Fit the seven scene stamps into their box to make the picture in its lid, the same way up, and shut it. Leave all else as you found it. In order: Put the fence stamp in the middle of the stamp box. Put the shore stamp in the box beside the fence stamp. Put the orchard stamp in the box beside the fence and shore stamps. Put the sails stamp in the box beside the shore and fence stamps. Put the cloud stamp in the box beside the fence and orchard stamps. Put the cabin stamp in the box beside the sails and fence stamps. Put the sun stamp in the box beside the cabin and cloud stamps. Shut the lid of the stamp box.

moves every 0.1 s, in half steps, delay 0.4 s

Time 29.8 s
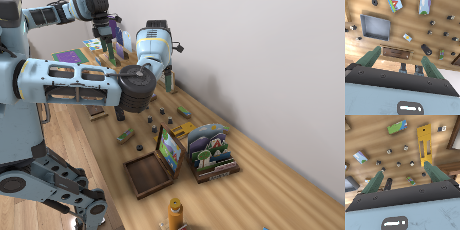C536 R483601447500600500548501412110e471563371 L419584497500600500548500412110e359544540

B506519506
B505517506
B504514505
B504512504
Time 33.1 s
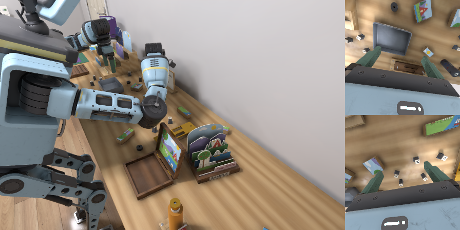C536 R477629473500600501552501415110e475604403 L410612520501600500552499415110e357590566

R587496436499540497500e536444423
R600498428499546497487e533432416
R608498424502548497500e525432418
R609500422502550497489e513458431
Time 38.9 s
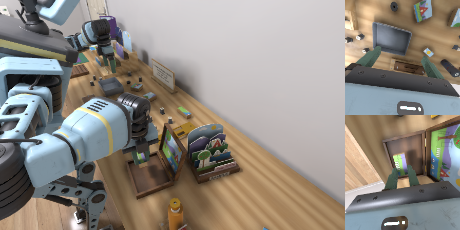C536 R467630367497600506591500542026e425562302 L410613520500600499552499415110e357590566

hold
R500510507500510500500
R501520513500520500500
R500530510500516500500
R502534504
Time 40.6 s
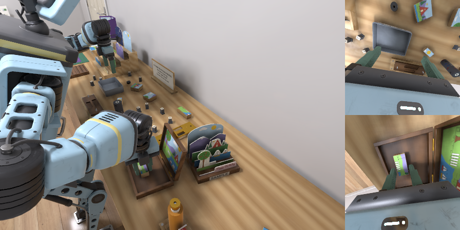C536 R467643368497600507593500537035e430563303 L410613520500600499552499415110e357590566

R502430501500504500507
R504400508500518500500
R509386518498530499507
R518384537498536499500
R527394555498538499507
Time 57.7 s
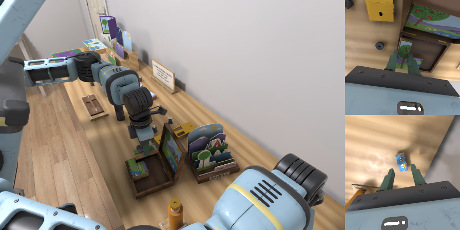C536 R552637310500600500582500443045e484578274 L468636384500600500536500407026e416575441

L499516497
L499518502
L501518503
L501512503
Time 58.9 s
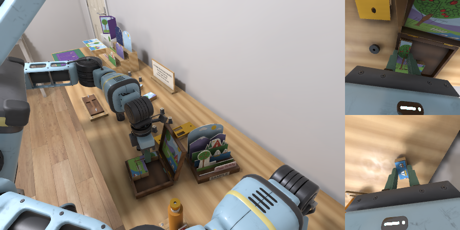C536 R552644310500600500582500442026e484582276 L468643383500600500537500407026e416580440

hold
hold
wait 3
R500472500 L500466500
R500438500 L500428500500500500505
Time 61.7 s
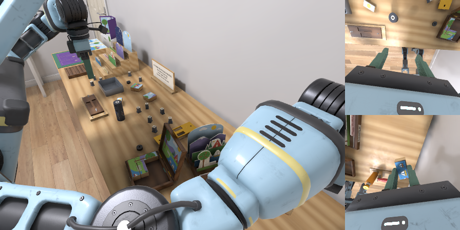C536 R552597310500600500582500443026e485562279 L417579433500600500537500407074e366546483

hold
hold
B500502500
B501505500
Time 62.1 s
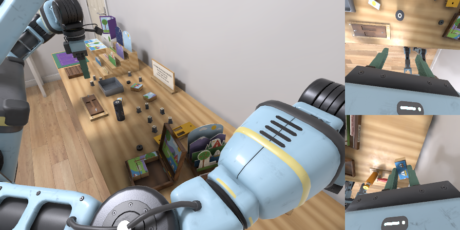C536 R552597310500600500582500443026e485562279 L413581437500600500537500407074e358549487

B502508500
B502510500
R501500503 L501500503 B502513500
B503516500
B504520500
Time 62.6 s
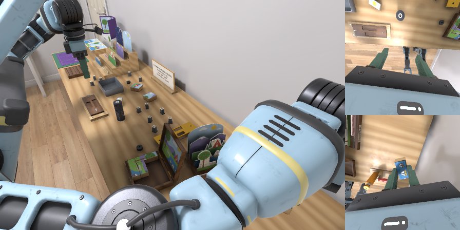C536 R552597311500600500582500443026e485562280 L412581438500600500537500407074e357549487

B504522500
B504525500
B504527500
B505529499
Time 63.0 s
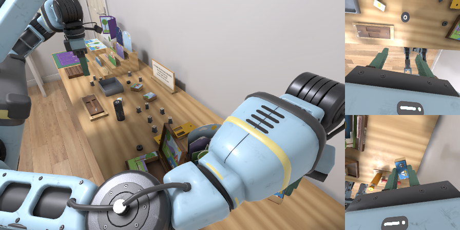C536 R549597317500600500582500443026e483562285 L410581444500600500537500407074e355549493

B506531499
B506533500
B506534500
B506536500
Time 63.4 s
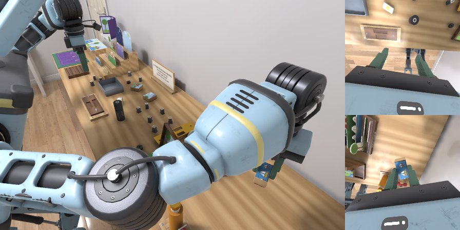C536 R545597328500600500582500443026e479562295 L406581455500600500537500407074e351549503

B507537500
B507538500
B507539499
B507540499
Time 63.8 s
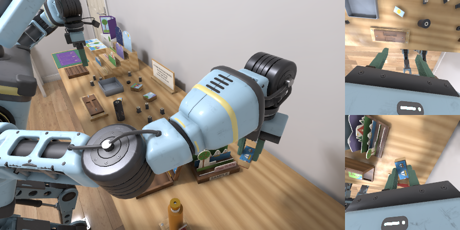C536 R540597341500600500582500443026e474562308 L401581468500600500536500407074e347549516

B507540500
B507539500
B507539500
B507539500
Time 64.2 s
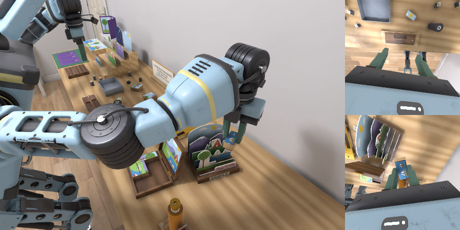C536 R534597357500600500582500442026e467562324 L395581484500600500536500407074e341549532

B507538500
B506537499
B506536499
B506535500
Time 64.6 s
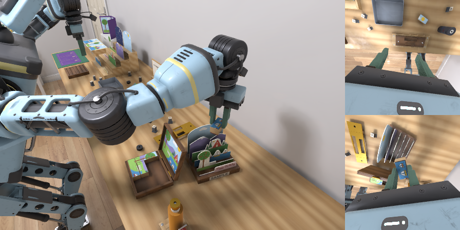C536 R528597373500600500582500442026e461562340 L389581500500600500536500407074e334549548

B506533500
B506531500
B505529500
B505527500
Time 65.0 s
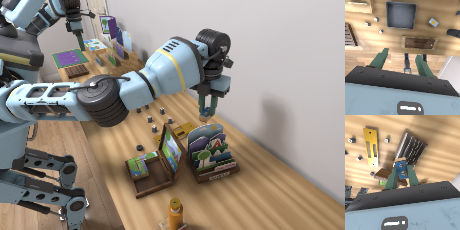C536 R521597388500600500582500442026e455562355 L383581515500600500536500407074e329549563

B504524500
B504522500
B503519500
B503516499
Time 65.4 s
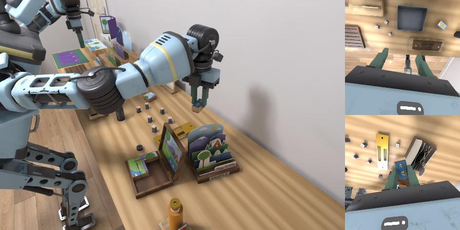C536 R517597401500600500582500442026e450562368 L378581528500600500536500407074e324549576

B502514500
B502511500
B501507500
B501504500
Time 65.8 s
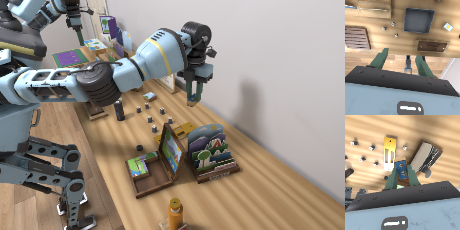C536 R513597409500600500582500442026e447562377 L375581537500600500536500407074e320549585

hold
hold
hold
hold
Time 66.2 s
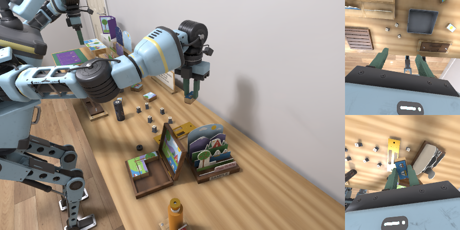C536 R512597413500600500582500442026e445562382 L373581541500600500536500407074e318549590

R481502475500520500500
R459504447500542500500
R441506420500560500500
R430508408500572500500
R423508403500578500500
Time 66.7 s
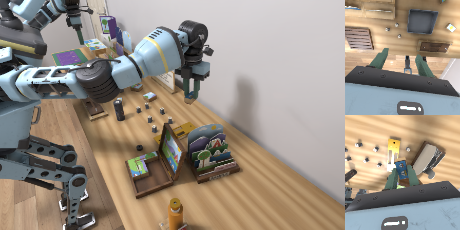C536 R512597413500600500582500442026e445562382 L373581541500600500536500407074e318549590

R423508403502578501500
R423508401502578501500
R423508403500578500500
R422510402500580500500
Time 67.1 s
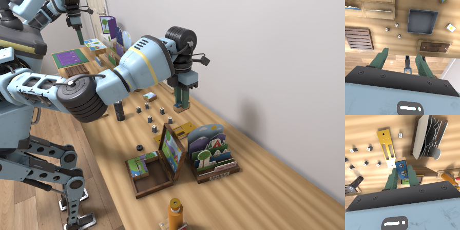C536 R500598398501600500551500414026e437566362 L373581541500600500536500407074e318549590

R425516405500578500500
R432540412501578503500e410504440
R443566424501576503500e420508454
R458592444500578500500e429508466
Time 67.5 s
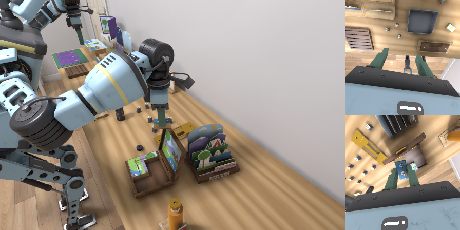C536 R484600377501600500496500400026e420568341 L373581541500600500536500407074e318549590

R472606464498576499500e451502479
R484600481500566500500e474502489
R494582491501554498500
R498560496500534500500
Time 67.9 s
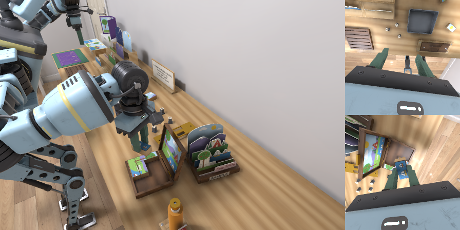C536 R469608359500600500441500419026e401569329 L373581541500600500536500407074e318549590

R498540499500516500500
R500518500
hold
R500500500500500500500
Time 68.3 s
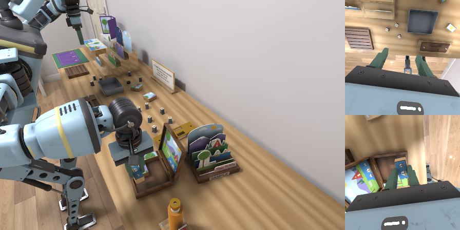C536 R465629354500600500410500457026e394569326 L373581541500600500536500407074e318549590

hold
hold
R502498508
R501500516
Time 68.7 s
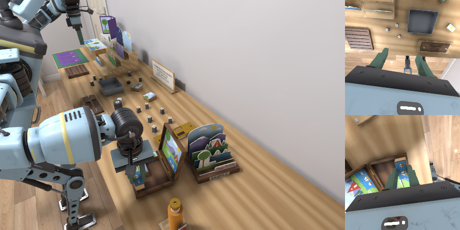C536 R464634353500600500407500464026e394569326 L373581541500600500536500407074e318549590

R501504513
R499510504
R500516500
R500520500
R499514502
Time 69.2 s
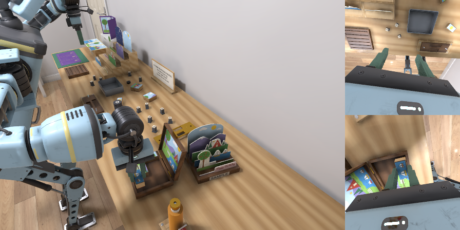C536 R465634355500600500407500464026e395569326 L373581541500600500536500407074e318549590

R498508503
R498510503
R499516502
R500520500
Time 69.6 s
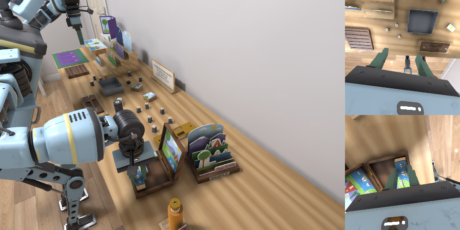C536 R465638356500600500407500464026e395569326 L373581541500600500536500407074e318549590

R498518499
R498510499
hold
hold
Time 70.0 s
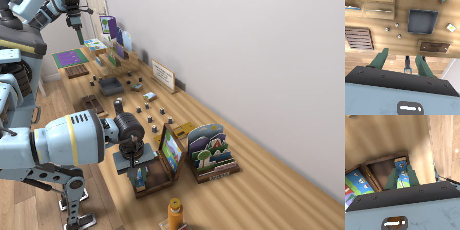C536 R464640356500600500407500464026e396569326 L373581541500600500536500407074e318549590

R500500500500498500510
R500500500500498500509
hold
hold
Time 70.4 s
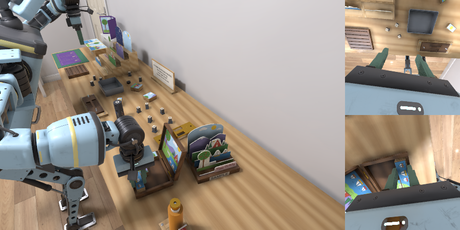C536 R464642356500600500407500464026e396569326 L373581541500600500536500407074e318549590

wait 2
R499466502500496500500
R499434512500488500504e491504496
R500434553500458500500
R501456598500426500504
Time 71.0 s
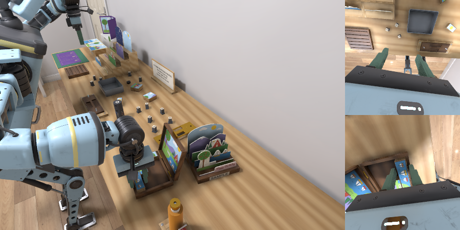C536 R464642356500600500407500463035e396569326 L373581541500600500536500407074e318549590

R501476622499410502500
R500488626499410502504
R499494628500410500500
R498498627500410500503
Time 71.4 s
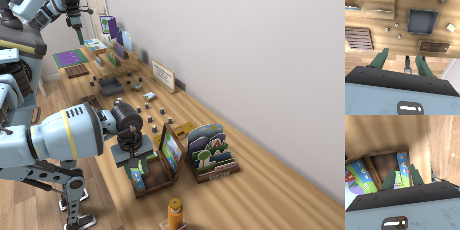C536 R464632361500600500413500450039e396570326 L373581541500600500536500407074e318549590

R499498628500410500500
R500500626502410501504
R499500628502410501500e579500579
R499500628500410500503
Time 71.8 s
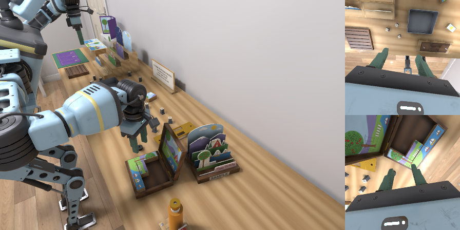C536 R464629387500600500464500407047e410570334 L373581541500600500536500407074e318549590

R500498626500410500500
R498502627499410502504
R499500625500410500500
R499500628500410500504
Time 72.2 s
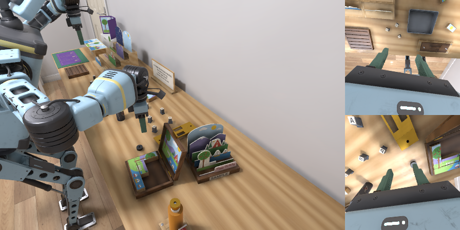C536 R464629415500600500531500405054e427572348 L373581541500600500536500407074e318549590

R500500626500410500500e538498611
R499500625502410501503e528496614
R498500627502410501500e520498618
R499504625500410500503e511502622
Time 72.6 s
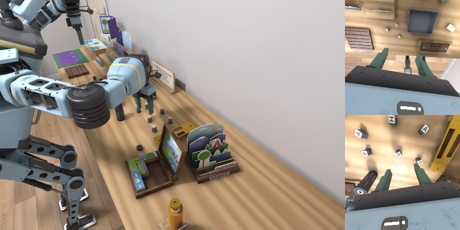C536 R464629443500600500584500445061e441573370 L373581541500600500536500407074e318549590

R498506623501412498500e502504620
R498506613501420498500e493504609
R499514587500440500500e489506587
R502514557500464500500
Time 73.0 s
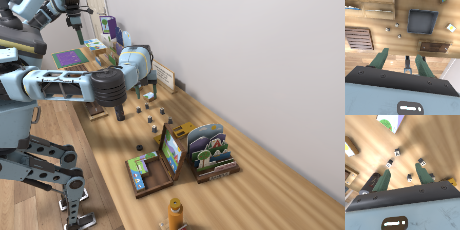C536 R463629470499600500600501509068e447572395 L373581541500600500536500407074e318549590

R502512526501484498500
R500504507
hold
hold
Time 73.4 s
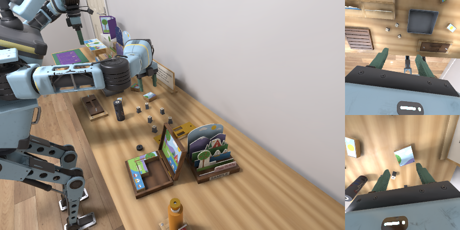C536 R463630494500600500578500562071e446573419 L373581541500600500536500407074e318549590

hold
hold
R500520500
R498540499
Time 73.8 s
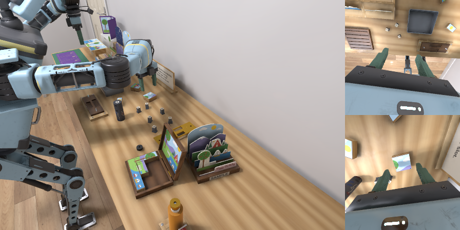C536 R463632497500600500573500568071e446574423 L373581541500600500536500407074e318549590

R498546499499498502500
R500540500
R500534500
R498526499
R500514500
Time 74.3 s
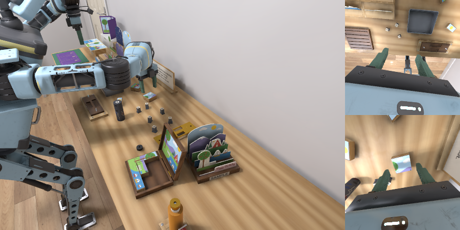C536 R463636497500600500574500568071e446576423 L373581541500600500536500407074e318549590

R500506500
hold
R500500500500500500475
hold
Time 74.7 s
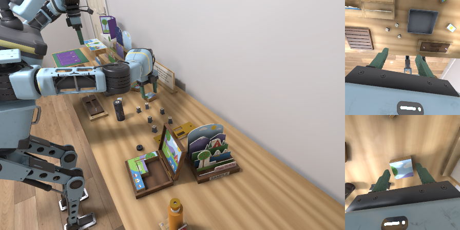C536 R463643497500600500573500568071e445580423 L373581541500600500536500407074e318549590

R500500500
hold
hold
hold
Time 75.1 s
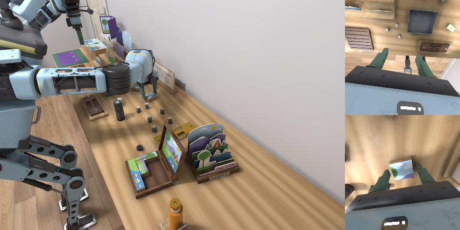C536 R463644497500600500573500568071e445581423 L373581541500600500536500407074e318549590

R500468500500502500490
R499432494500506500500
R495408472500524500500e511450464
R490408444500542500500e513448439
R484426414500550500500
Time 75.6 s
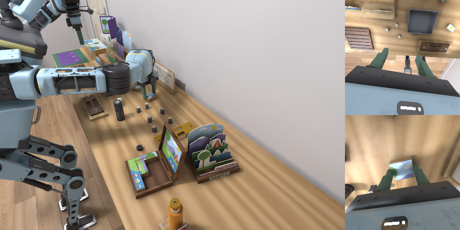C536 R463644497500600500573500568054e445581423 L373581541500600500536500407074e318549590

R480450392500550500500
R482470378500552500500
R483482377499552502500
R487490374499552502500e479494379
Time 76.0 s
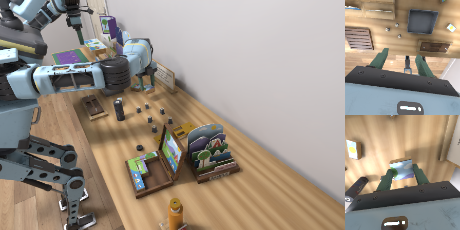C536 R462627491500600500584500555054e447572416 L373581541500600500536500407074e318549590

R491496372499552502500e469492376
R497500374500550500500
R502502373500550500500
R510502373499552502500
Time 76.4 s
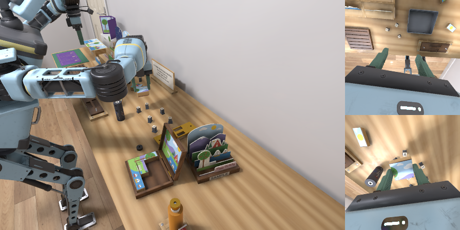C536 R458619467501600500598499520054e447569391 L373581541500600500536500407074e318549590

R517500373499552502500
R522500377500550500500
R528500378500550500500
R534504380500550500500
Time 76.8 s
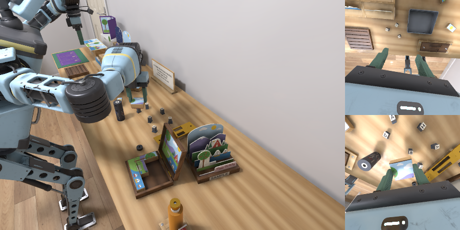C536 R457619440501600501598499482054e439569365 L373581541500600500536500407074e318549590

R540508382500550500500
R543514384500550500500
R544522390498550499500
R542538400498548499500
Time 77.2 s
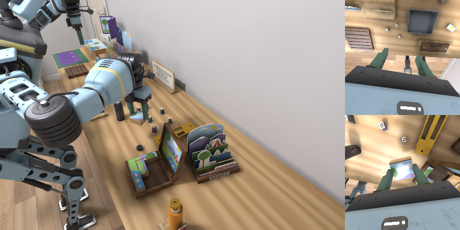C536 R461619413500600501584500446054e425570346 L373581541500600500536500407074e318549590

R536552416498544499500
R523554445500530500500
R511544474500518500500
R503526492
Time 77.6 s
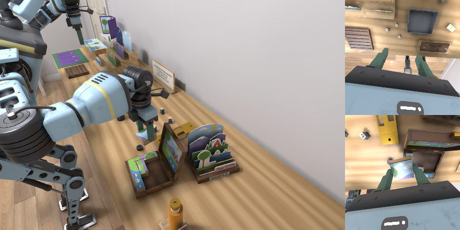C536 R470622388500600501558500419054e414570336 L373581541500600500536500407074e318549590

hold
hold
hold
R501506503
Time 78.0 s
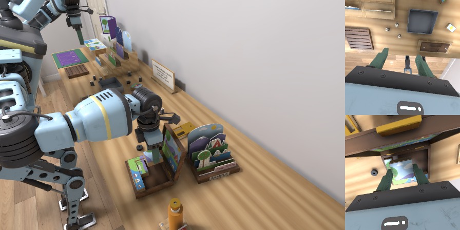C536 R476632375500600500537500407054e411570335 L373581541500600500536500407074e318549590

R502514504
R502520501
R500520500
R496514502
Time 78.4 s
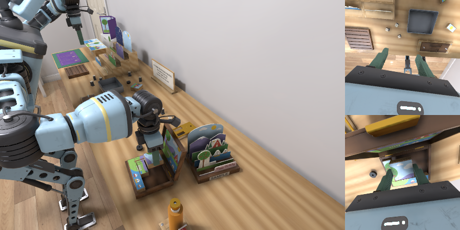C536 R476633375500600500536500407054e411570335 L373581541500600500536500407074e318549590

R495508504
R496510502
R498516499
R500514500
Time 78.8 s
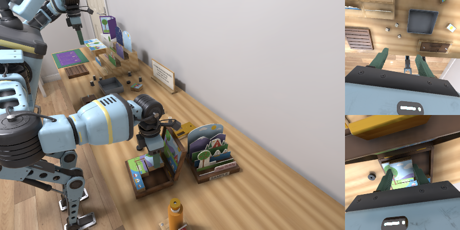C536 R476638375500600500536500407054e412571335 L373581541500600500536500407074e318549590

R500508500
hold
hold
hold
